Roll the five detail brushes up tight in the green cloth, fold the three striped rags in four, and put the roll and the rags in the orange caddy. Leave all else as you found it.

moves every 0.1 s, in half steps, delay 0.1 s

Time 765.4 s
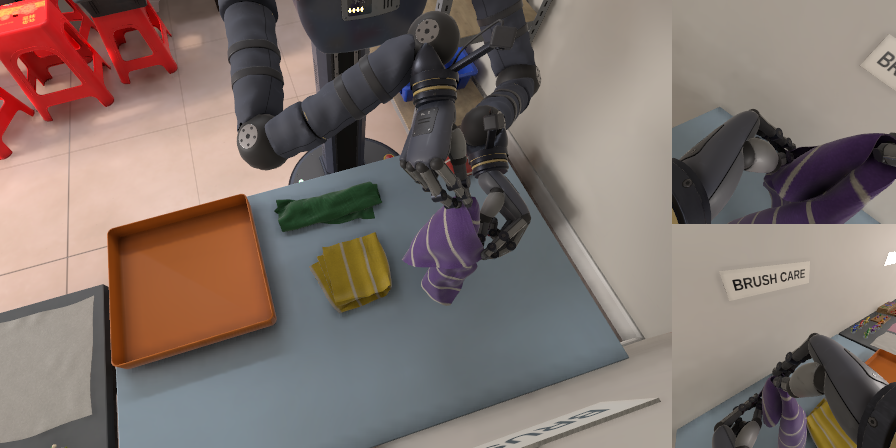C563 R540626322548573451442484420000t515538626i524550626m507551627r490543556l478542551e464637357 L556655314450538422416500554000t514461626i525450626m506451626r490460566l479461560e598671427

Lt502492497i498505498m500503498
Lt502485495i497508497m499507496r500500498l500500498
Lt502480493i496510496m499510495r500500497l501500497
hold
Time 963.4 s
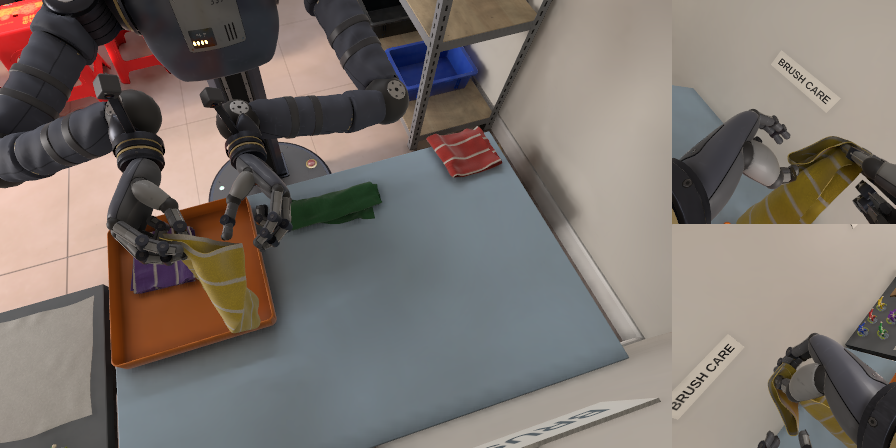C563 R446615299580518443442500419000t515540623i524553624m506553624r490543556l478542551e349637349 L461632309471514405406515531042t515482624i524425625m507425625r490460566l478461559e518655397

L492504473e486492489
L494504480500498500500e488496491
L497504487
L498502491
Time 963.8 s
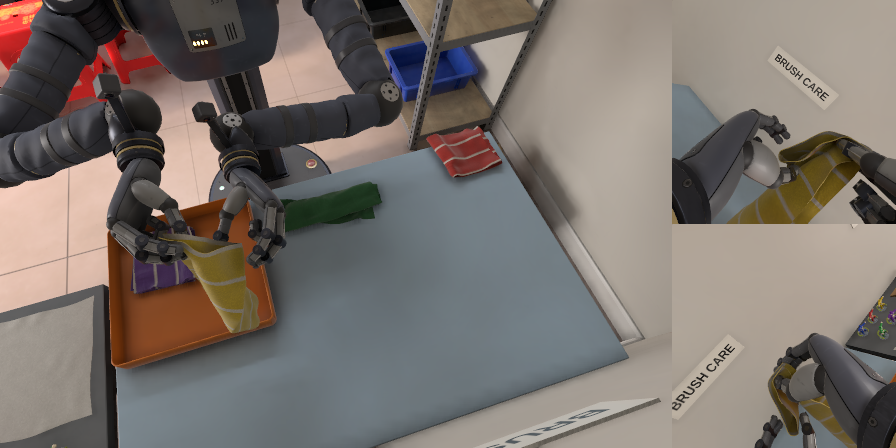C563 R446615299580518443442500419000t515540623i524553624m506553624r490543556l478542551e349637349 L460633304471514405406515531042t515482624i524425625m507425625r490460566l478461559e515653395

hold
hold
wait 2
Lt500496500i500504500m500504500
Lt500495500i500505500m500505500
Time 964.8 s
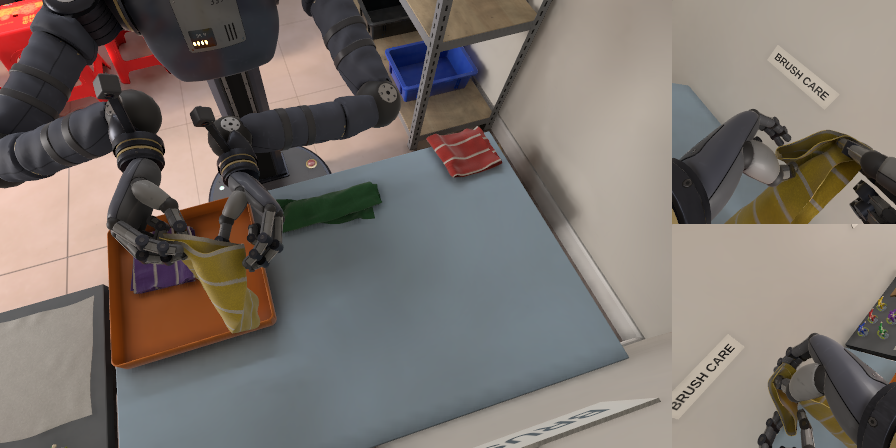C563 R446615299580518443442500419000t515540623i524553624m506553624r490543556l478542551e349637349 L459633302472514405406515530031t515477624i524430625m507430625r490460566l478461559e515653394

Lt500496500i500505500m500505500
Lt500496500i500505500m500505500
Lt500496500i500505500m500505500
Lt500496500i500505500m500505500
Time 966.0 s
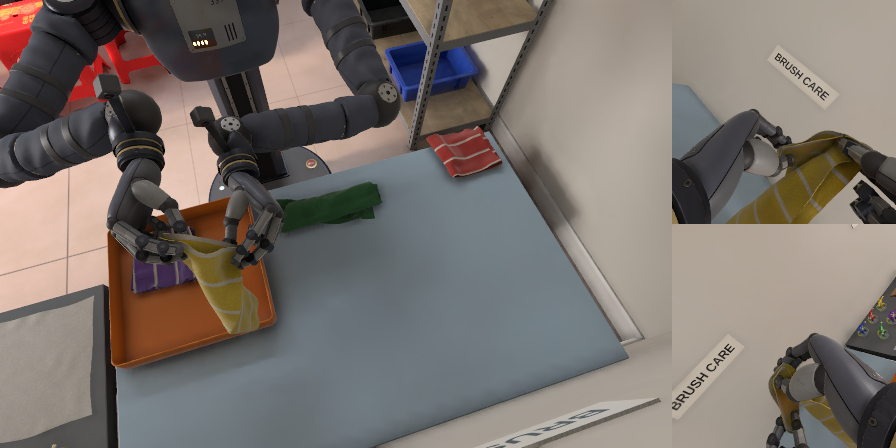C563 R446615299580518443442500419000t515540623i524553624m506553624r490543556l478542551e349637349 L459633302472514405406515530001t515464625i524449626m507448626r490460566l478461559e515653394

Lt500490497i498505498m499506497r500500499
Lt501482494i497507497m498510495r500500497l501500498
Lt501478493i497508497m498512494
Lt502478493i497508497r500500497l501499497
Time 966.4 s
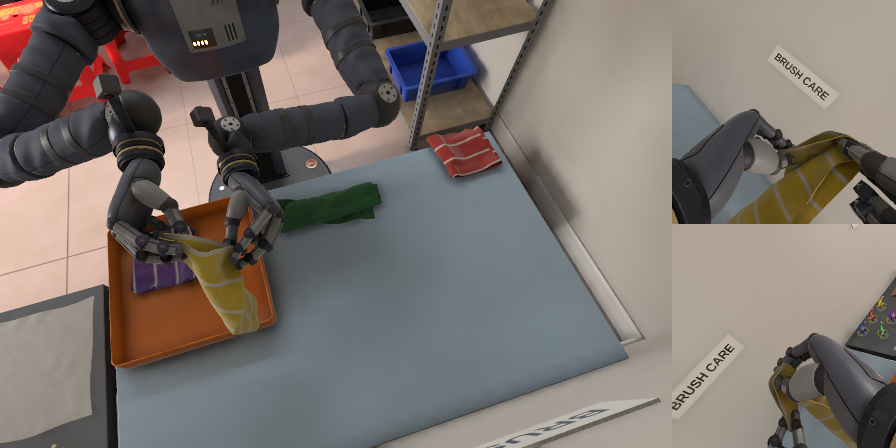C563 R446615299580518443442500419000t515540623i524553624m506553624r490543556l478542551e349637349 L459633302472514405406515530000t515465626i524452625m507450627r490460565l478461559e515653394

Lr500500497
Lm499509495l501500498
Lr500500497l500500498
Ll500500498
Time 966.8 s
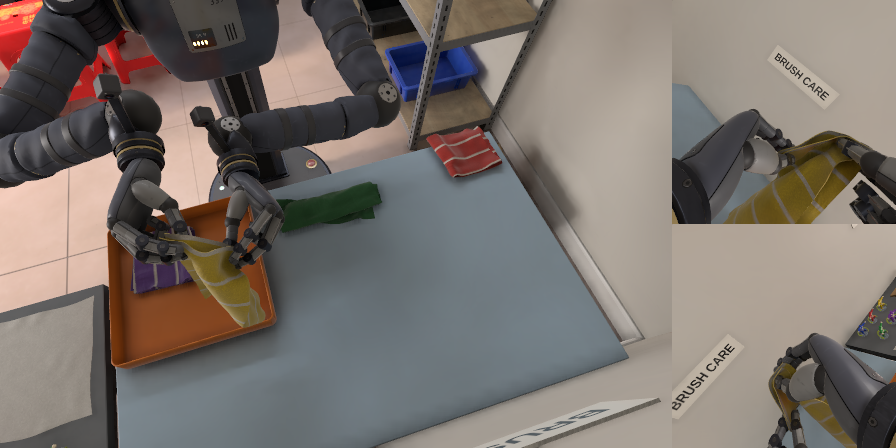C563 R446615299580518443442500419000t515540623i524553624m506553624r490543556l478542551e349637349 L459633302472514405406515530000t515465626i524452625m506452626r490460562l479460556e515653394

Lr500500497l500500498
Lr500499497l500499498
Ll500499498
Ll500499498
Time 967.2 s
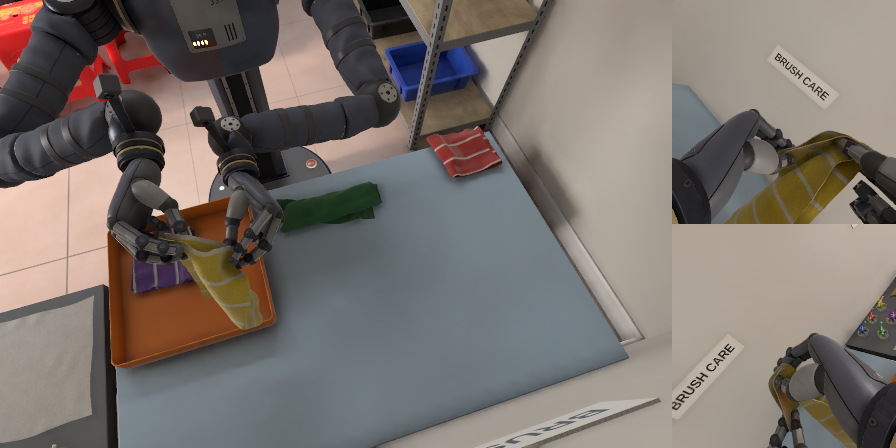C563 R446615299580518443442500419000t515540623i524553624m506553624r490543556l478542551e349637349 L459633302472514405406515530000t515464626i524452625m505452626r490460558l479460553e515653394

Lr500499499
Ll500499499
Lr499499499
Lr499499499
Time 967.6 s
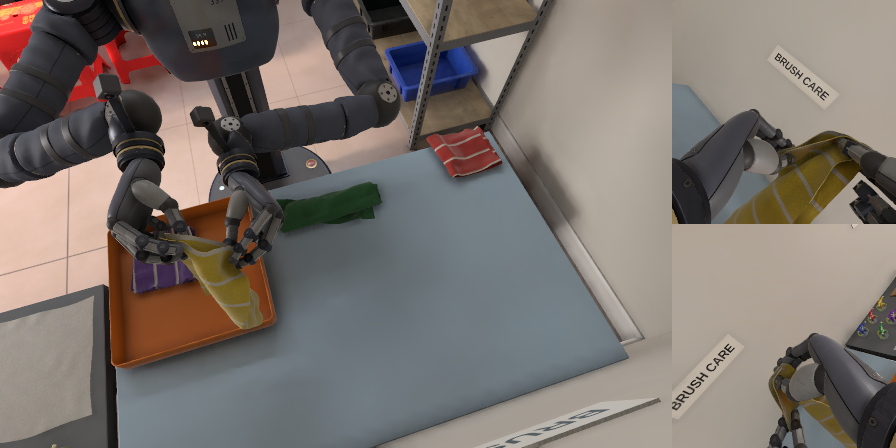C563 R446615299580518443442500419000t515540623i524553624m506553624r490543556l478542551e349637349 L459633302472514405406515530000t515464626i524452625m505452626r490458557l478459551e515653394

hold
Lr500499499
hold
hold
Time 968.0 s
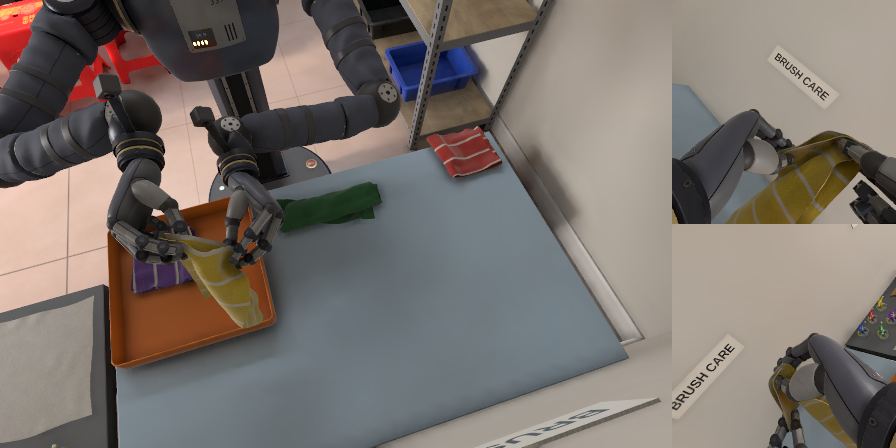C563 R446615299580518443442500419000t515540623i524553624m506553624r490543556l478542551e349637349 L459633302472514405406515530000t515464626i524452625m505452626r490457556l478458551e515653394

R498500500 L498498500500502498500
R499500498498498501500
R497502497498494501500 L500498498503504497500
R495504495497490503500 L499498496506506493500
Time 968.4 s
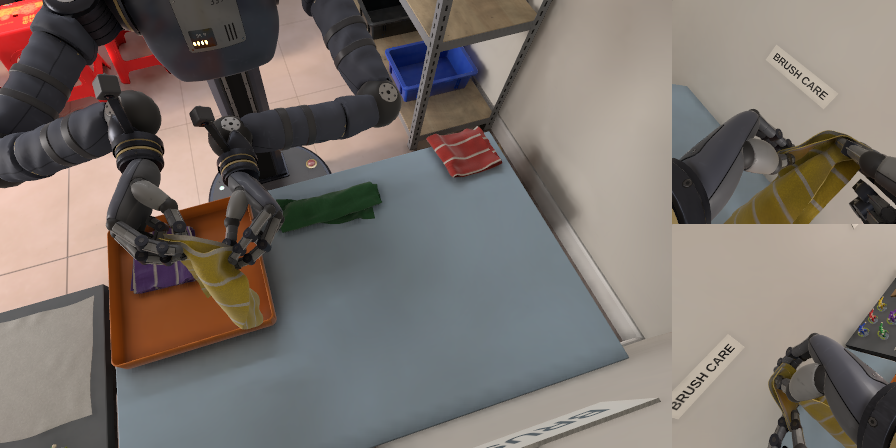C563 R446615299580518443442499418000t515540623i524553624m506553624r490543556l478542551e349637349 L459633302471515405406515531000t515464626i524452625m505452626r490457556l478458551e515653394

R494504492497486505500 L499496496506508491500
R492504490495484505500 L499494494509510490500
R490506490493482504500 L500494492509512486500
R489508487492478506500 L498494491512512484500
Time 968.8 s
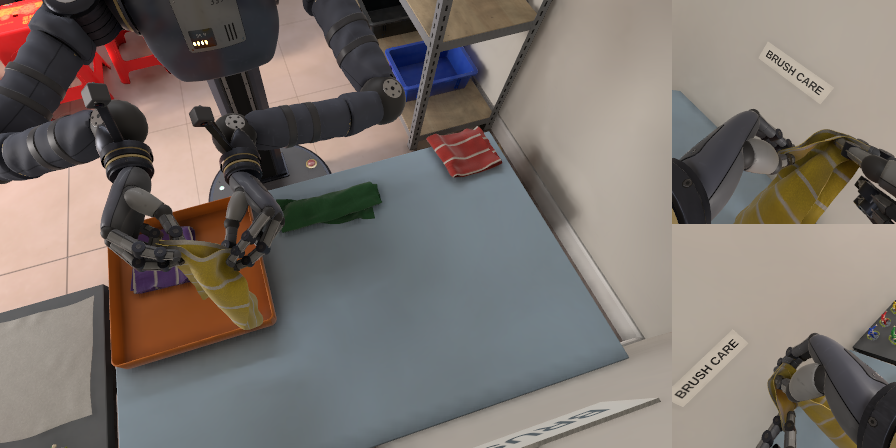C563 R445616297585519451451495413000t515540623i524553624m506553624r490543556l478542551e343637351 L459633301467521408409519537000t515464626i524452625m505452626r490457556l478458551e517651394

R489506487494476509500 L498494491512514484500
R489506487494476509500 L498492491512514484500e517466498
R491506488492476508500e466484515 L498492491512514482500
R491508486492478508500e468480513 L496494491512514482500
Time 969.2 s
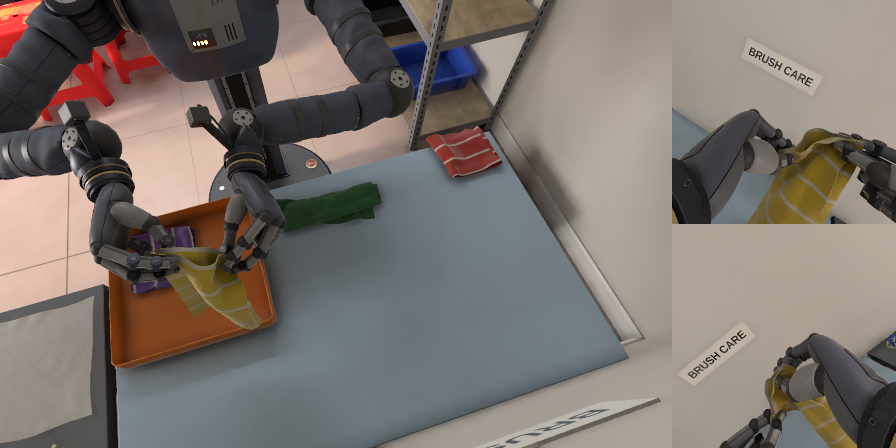C563 R443618295591522465466488407000t515540623i524553624m506553624r490543556l478542551e335636355 L458632299461533414416526548000t515464626i524452625m505452626r490457556l478458551e521645394

R491506486492478508500 L498494489514514483500
R491506486494476507500 L498494489514514485500
R491506488494476507500 L496492489512514484500
R491506488492478508500 L496492489512514482500
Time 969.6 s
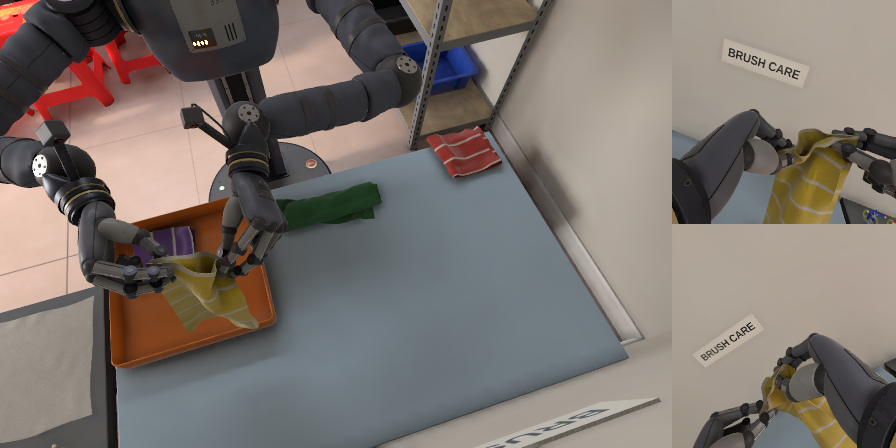C563 R441620292594526480484482403000t515540623i524553624m506553624r490543556l478542551e329632357 L457631297458547422426531559000t515464626i524452625m505452626r490457556l478458551e523638394

R491504488492480508500 L496492491512512482500
R493504488492480508500 L496494491510512482500
R493506488492484508500 L496494491510510482500
R491504488490488508500 L496494491509506479500e496462493
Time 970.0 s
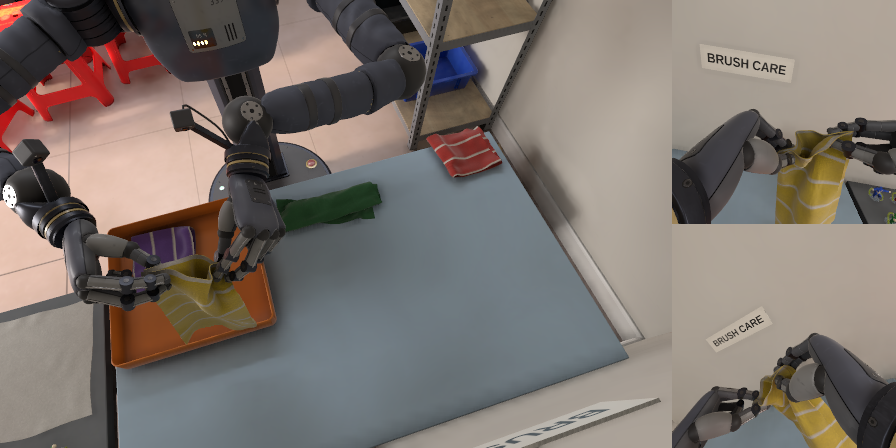C563 R440621290595531493501475403000t515540623i524553624m506553624r490543556l478542551e326625358 L456630295458559431436535569000t515464626i524452625m505452626r490457556l478458551e523632393

R492504490488490509500 L494494490507504477500
R490504490488492509500 L494492492507502477500
R490504490488496507500 L494494492507500477500
R492504490488498507500 L494494492506500475500
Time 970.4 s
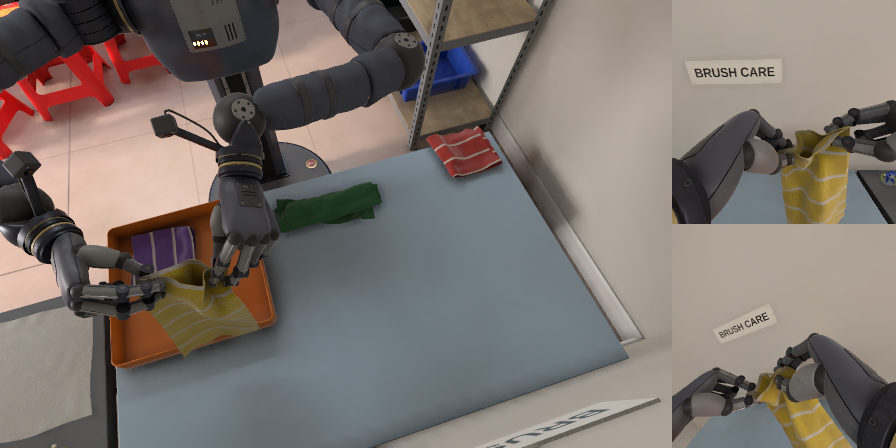C563 R437622288593536498511468406000t515540623i524553624m506553624r490543556l478542551e326614358 L456629293466569436445540573000t515464626i524452625m505452626r490457556l478458551e521625391

R492506492488498509500 L492496492504500474500
R492504492488498509500 L492496492504498474500
R492504492488498507500 L492494492506498475500
R492504492486498507500 L492494492506500475500
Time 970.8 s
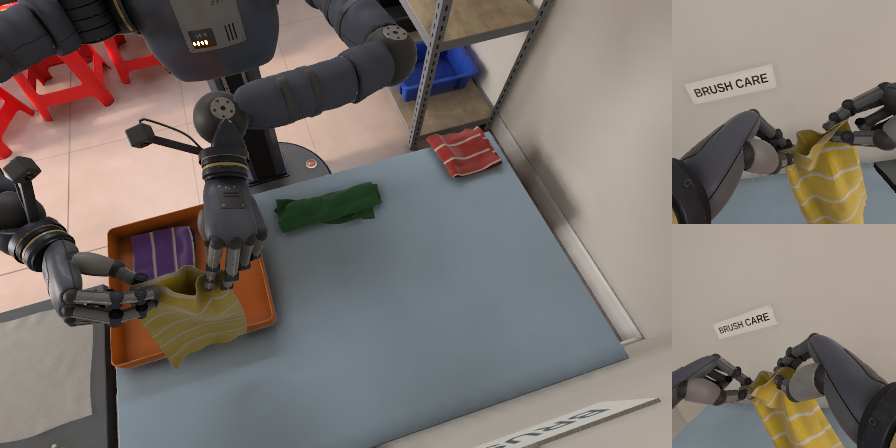C563 R435624285591542496514460410000t515540623i524553624m506553624r490543556l478542551e326610359 L455628292480577439453547574000t515464626i524452625m505452626r490457556l478458551e516619388

R490506490486498507500 L494494490504500474500e476474490
R488506489488498507500 L494498490504498474500e475472492
R488504489488498509500 L492496492503498476500
R488506491488498509500 L492496492503498476500
